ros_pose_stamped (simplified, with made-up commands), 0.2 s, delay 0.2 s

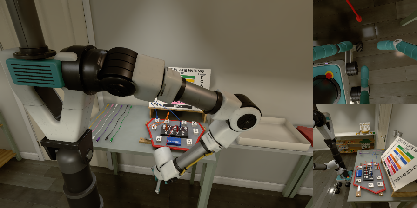R 217 -308 730, 29 6 -95, -61 -76 -23, 49, tips 0 -31 199, 27 15 199, -27 15 199. Base. Camera -415 -365 1549, 88 12 -46, 14 -99 2
pose: {position: {x: 0.2170, y: -0.3082, z: 0.7300}, orientation: {x: -0.929, y: 0.337, z: -0.130, w: 0.079}}
gripper: {position: 0.0492}
thumb: {thumb_x: 0.0000, thumb_y: -0.0311, thumb_z: 0.1995}
index: {index_x: 0.0268, index_y: 0.0153, index_z: 0.1994}
middle: {middle_x: -0.0270, middle_y: 0.0152, middle_z: 0.1995}
base: {forward: 0.0000, left: 0.0000, turn_left: 0.000}

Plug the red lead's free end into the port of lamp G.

pose: {position: {x: 0.2183, y: -0.3052, z: 0.7197}, orientation: {x: -0.986, y: 0.036, z: -0.160, w: 0.026}}
gripper: {position: 0.0489}
thumb: {thumb_x: 0.0000, thumb_y: -0.0307, thumb_z: 0.1994}
index: {index_x: 0.0269, index_y: 0.0153, index_z: 0.1994}
middle: {middle_x: -0.0270, middle_y: 0.0152, middle_z: 0.1994}
base: {forward: 0.0000, left: 0.0001, turn_left: 0.000}
